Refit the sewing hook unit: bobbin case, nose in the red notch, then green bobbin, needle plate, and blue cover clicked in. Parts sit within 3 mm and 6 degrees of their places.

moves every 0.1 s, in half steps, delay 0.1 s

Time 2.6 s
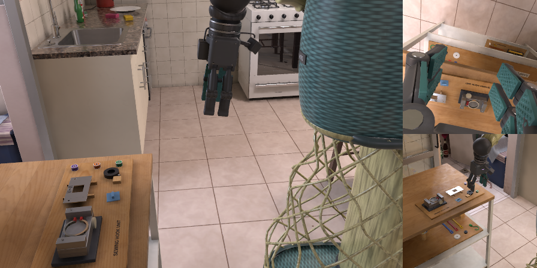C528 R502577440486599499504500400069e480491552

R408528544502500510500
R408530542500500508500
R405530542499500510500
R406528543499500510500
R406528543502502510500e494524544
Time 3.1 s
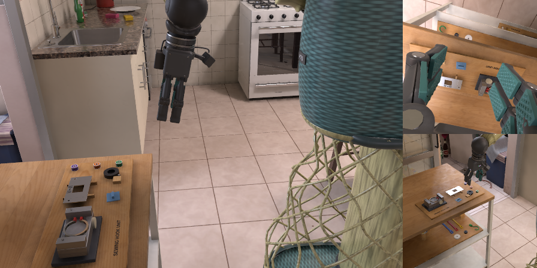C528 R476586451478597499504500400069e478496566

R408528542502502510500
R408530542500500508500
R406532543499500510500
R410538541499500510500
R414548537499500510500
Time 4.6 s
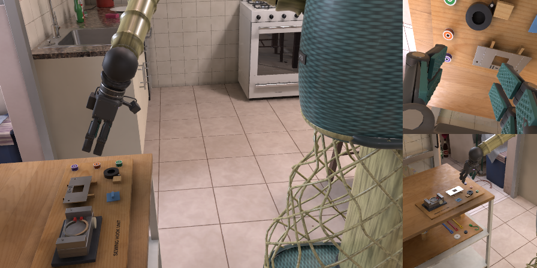C528 R425618474460591499504500400069e474517583

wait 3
R500498497
R500498497
R501498499
hold
hold
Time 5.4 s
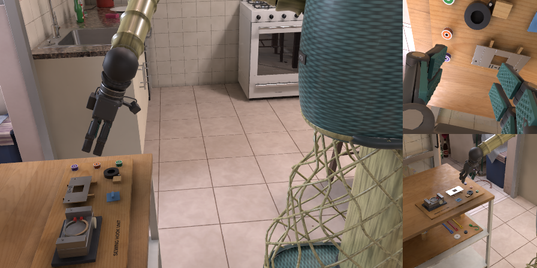C528 R425618474459591498504500400069e474517583

hold
R504516501
R507534504e496524502
R510552507e494532503
R511560508e494536503
R511552505
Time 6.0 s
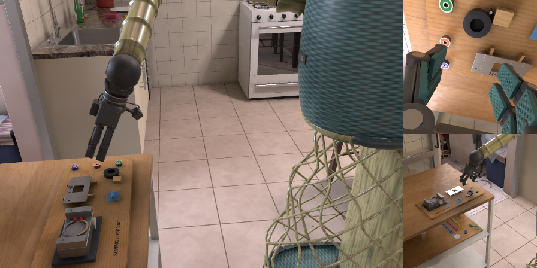C528 R426624475459591498503500400069e473522583

R510534504
R504514501
hold
R500500500
hold
R501502499500500500487
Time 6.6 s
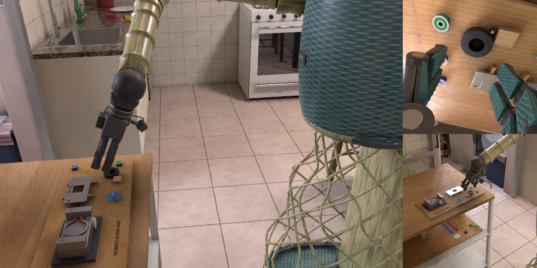C528 R428633476459591498504500400069e472526583

R501514499
R501526499
R500528500
R501522501
R501512501
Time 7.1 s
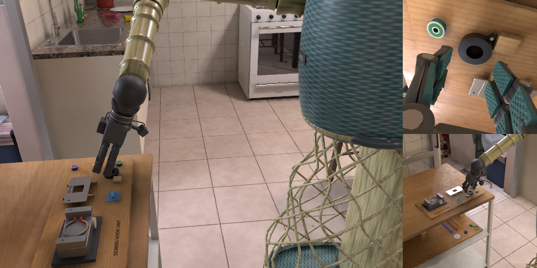C528 R428637476459591498503500400056e471529581

R500506500
hold
hold
R500498500500500500479
hold
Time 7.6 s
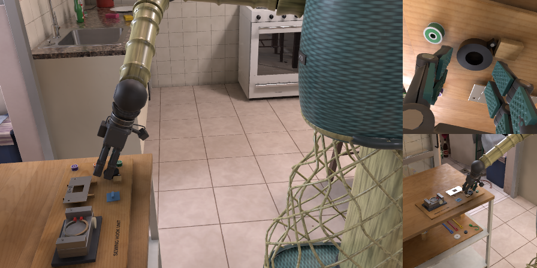C528 R428639476459591498503500400056e471530581

hold
hold
hold
hold
R501482499
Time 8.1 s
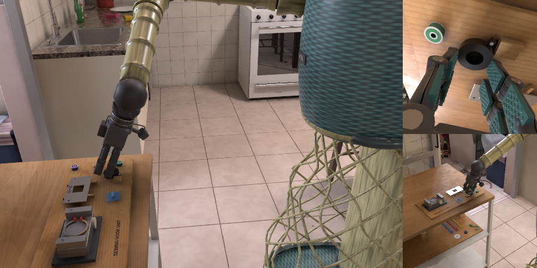C528 R428639476459591498503500400040e471530581

R501466499501500499500
R500460500500506489500e503484506
R503466500500514477500e502494504
R501470501499518469500
R503470500498518468500
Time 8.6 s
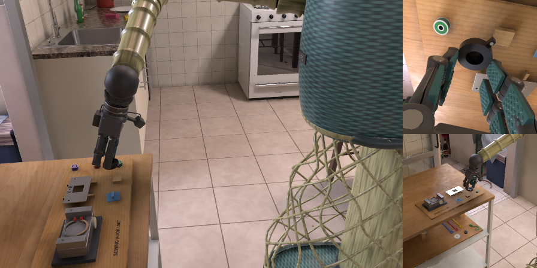C528 R428631476470595501497500400040e472526582

R503468497498518468500
R503470500497518469500
R503472500497516475500
R501476499495518482500
R501486499497548492500e503468489
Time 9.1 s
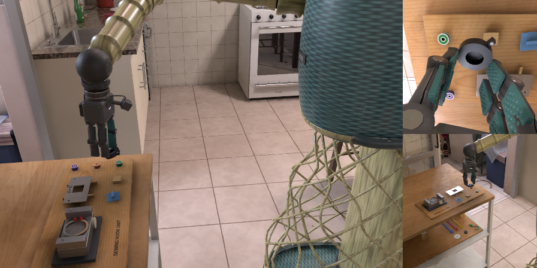C528 R429622476497600501480500402040e472527582

R500496500500584497500e504454482
R501498499500600500500
R500500500500600500500
R499498501499600501500
R500498500499602501500
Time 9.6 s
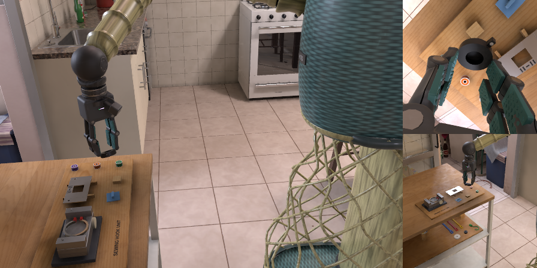C528 R429621476500600500421500439040e472520579

R501500499500602500500
R501500499500602500500
R500498500500602500500
R499500501499602501500
R500500500499602501500
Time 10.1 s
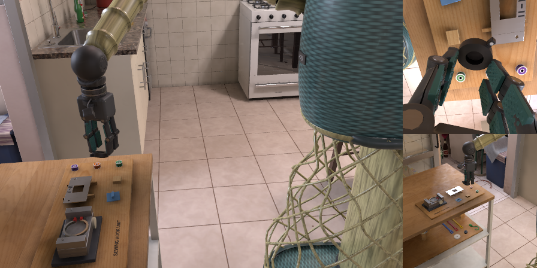C528 R429621476500600500408500540040e473514576

R500498500500602500500e505468480
R501498499500602500500
R501498499500604500500
R500500500500606500500
R500498500500606500500
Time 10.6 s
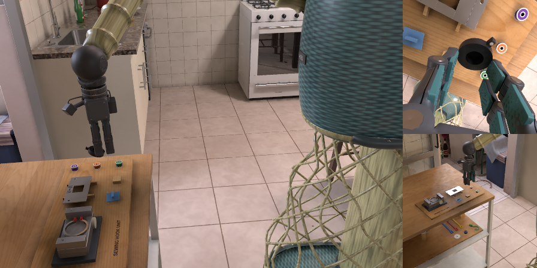C528 R429621476500600500482500598040e475507572

R500498492500590500500
R501500473498554496500
R499500449497526489500
R498500424495520487500
R497500405493522487500
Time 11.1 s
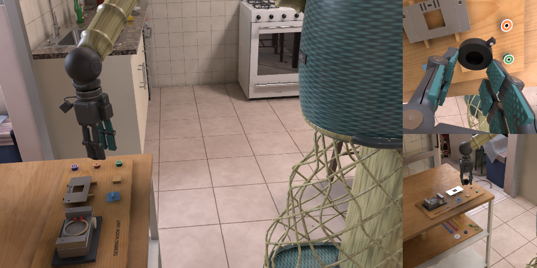C528 R429621470504600498538500593040e475504564

R501500395493522487500
R499500394493522487500e490552435
R499500394491522489500
R498502395488522489500
R498500393488522489500
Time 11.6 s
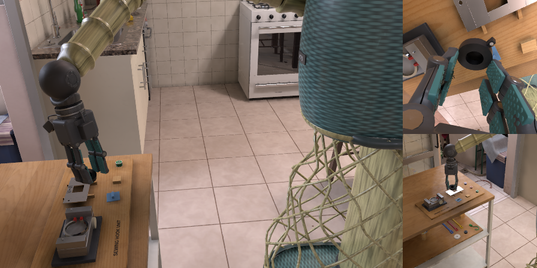C528 R429621439517598489558499581040e472517545

R498500393490522490500
R498500395490522490500
R498502407487522490500
R497508428487522490500
R499516452487520493500
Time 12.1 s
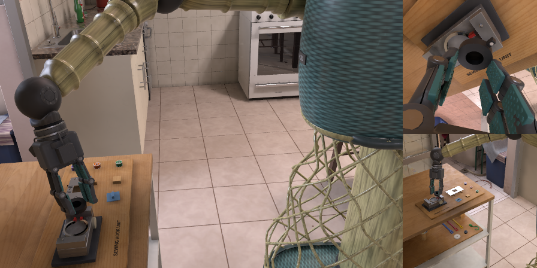C528 R428622412524594476574499568040e474530526

R500524477490516496500
R500522494494510497500
R500512500
hold
R500500500500500500500
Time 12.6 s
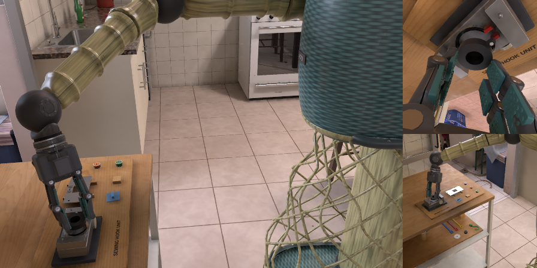C528 R428626407524591468580500560040e474536524

hold
R499502501500504500500
R496510502500510500500
R496514499499510501500
R499516499499506501500
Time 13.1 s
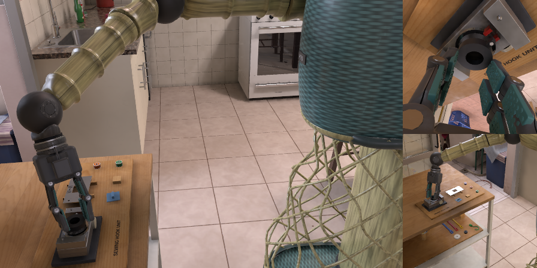C528 R428627407523591467582500557040e473536524

R500512500500502500500
R500510500
R500506500
hold
hold
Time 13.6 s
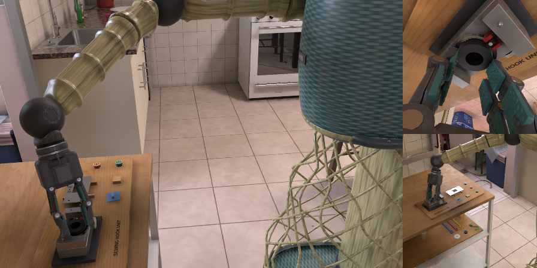C528 R427630407522591466584500555040e473538524

hold
R500500500500500500512
hold
hold
hold
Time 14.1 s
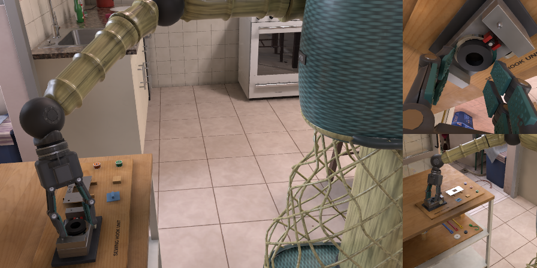C528 R427630407522591466584500555052e473538524

R501490501
R500474503501500501500
R502466516503500503500
R505472538509500505500
R507482565511500505500
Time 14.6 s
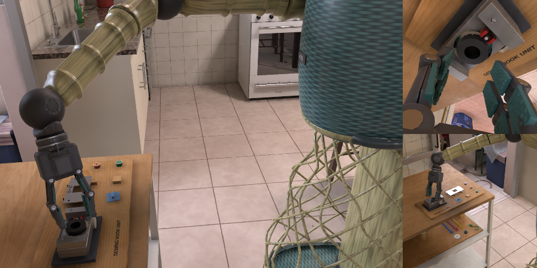C528 R428625410521592468584500555052e473534526

R508492590513500507500
R508498605511500508484
R511498610511498508500e500438572
R511500610513498507500e506438566
R511500610514500505500
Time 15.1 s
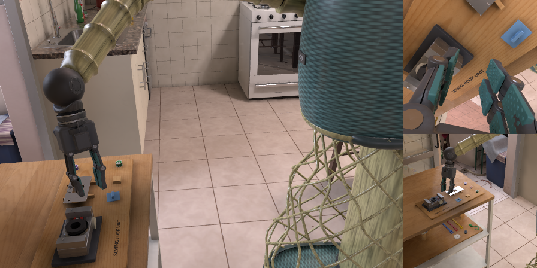C528 R430624436513597478584501555035e472518543

R511504610514500505500
R509508612513500507500
R509512609513500507500
R511518607513498507500
R511522604513498507500
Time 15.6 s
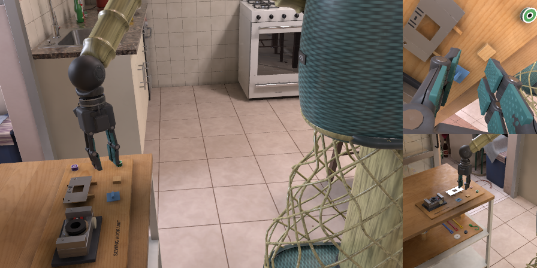C528 R432626466506599489584501555036e475504561

R509520600513500507500
R507516585513500507500
R505512558511500505500
R505508532
hold
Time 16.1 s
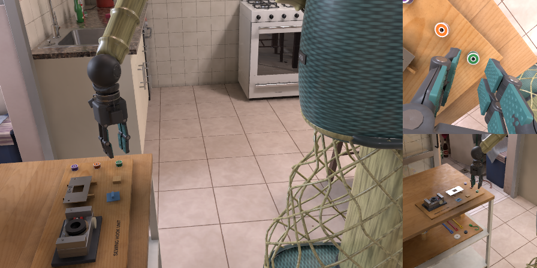C528 R434631488500600499583501555036e478496570

R500500503
hold
hold
R500514497501500501494
R501532499
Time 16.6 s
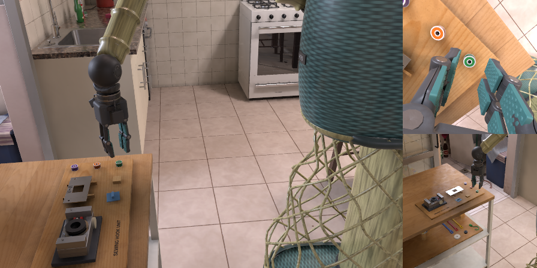C528 R434631489500600499583500555035e478496571

R501538499
R500536500
R500526500
R500516500
R500508500
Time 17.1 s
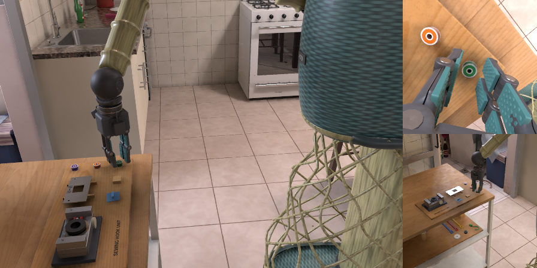C528 R434640489500600500583500555030e476501568

R500506500
hold
hold
R501500499500500500482
hold
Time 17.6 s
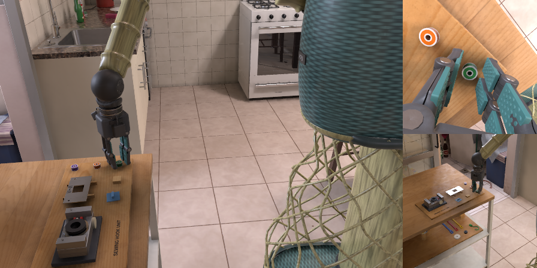C528 R434641489500600500583500555030e476502567

hold
R500498500
hold
hold
hold
R500482500
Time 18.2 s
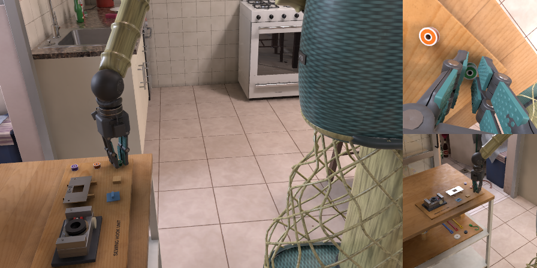C528 R434641489500600500583500555016e476502567

R500462500
R501438499
R500424494
R498436479501502499500
R495458459
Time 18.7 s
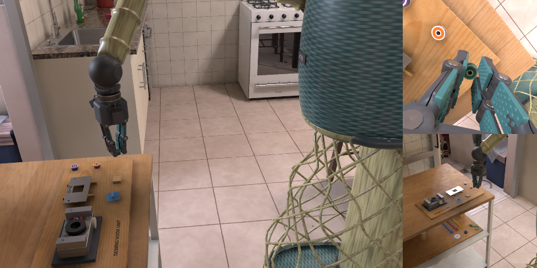C528 R434629488499600500583501555016e479495570

R493480432
R490494410500502500500
R489500398
R488502397
R488500397
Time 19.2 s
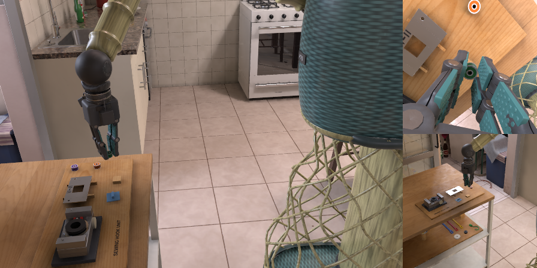C528 R432623469501600500584499554016e478496556

R489500398499502501500
R488498397
R488500397
R488502397
R488500397499502501500
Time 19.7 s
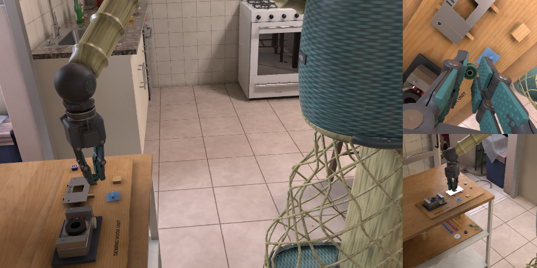C528 R429623441500600500585500553016e477505533

R488500400
R491500403e517542411
R491502417
R493506438e512540447
R495512465499502501500e500544477
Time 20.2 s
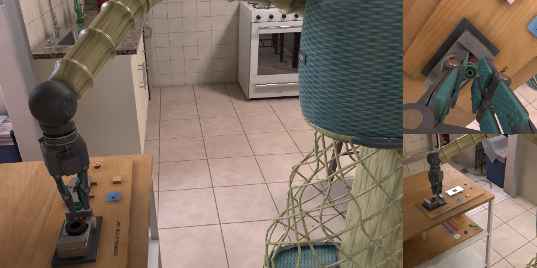C528 R427623416501600500585499552016e481517510

R497520489e494536497
R499516499
R500504500
hold
hold
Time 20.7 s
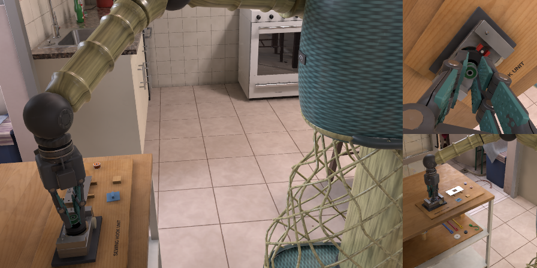C528 R426627410500600500586500551016e481525508

hold
hold
R500500500
R500500503
hold
hold
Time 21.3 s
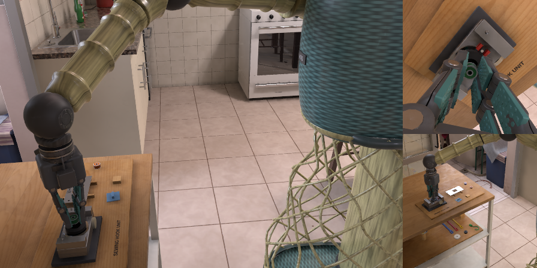C528 R426627410500600500586500551016e481525508

hold
R501508499
R500516500
R500520500
R500518500
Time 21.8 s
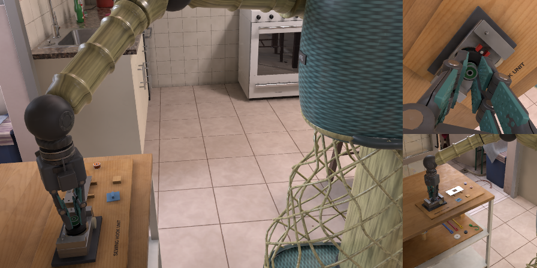C528 R426628410500600500586500551016e480526508

R500512500
R500506500
hold
R501502501
hold
hold
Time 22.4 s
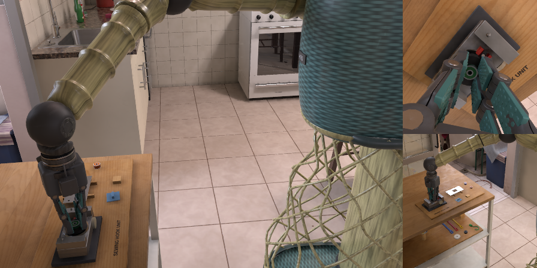C528 R426631410500600499586500551016e480528507

R500502500500500500510
hold
hold
hold
R500494500
R501480501
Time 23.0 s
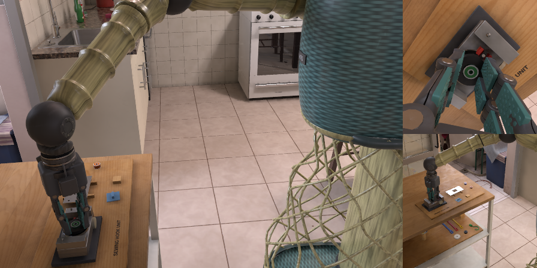C528 R426631410500600499586500551026e480528507

R497468511500506500500
R494468530500514500500
R487478551500518500500
R479490574500520500500
R478500587500520500540
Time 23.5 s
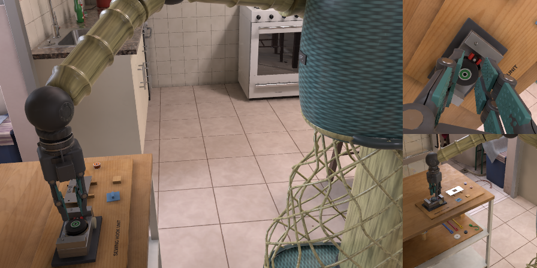C528 R425625414500600500589500545026e479521513

R476500594500520500540
R476504594501520499540
R475512595501520499531
R476522588500520500500
R479526580500518500500
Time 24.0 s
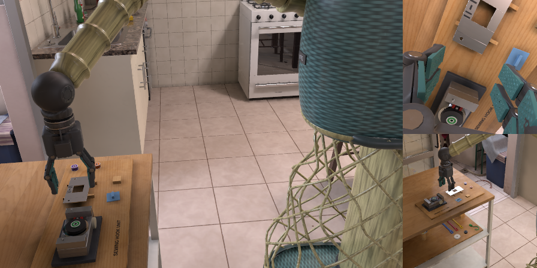C528 R417626441500600500597500526078e475514532

R484526563501516499500
R490518543501514499500
R495510523500508500500
hold
R500500503
